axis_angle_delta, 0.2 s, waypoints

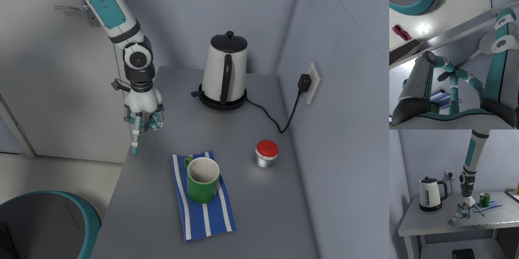R 519 -246 35, 0 0 -100, 85 -53 0, 8, tips 0 -12 132, 102 -33 138, 7 9 132, -7 10 132, -107 -35 135. Camera 243 -781 608, 47 53 -70, 77 -64 3

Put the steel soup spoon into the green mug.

position: 0.0 0.0 4.0; rotation: -0.67 0.44 0.60 2.7; gripper: 0.6; thumb: 0.0 0.1 -0.1; index: 0.3 -0.1 -0.2; middle: -0.1 -0.1 -0.1; ring: 0.1 -0.1 -0.1; little: -0.1 0.0 -0.1
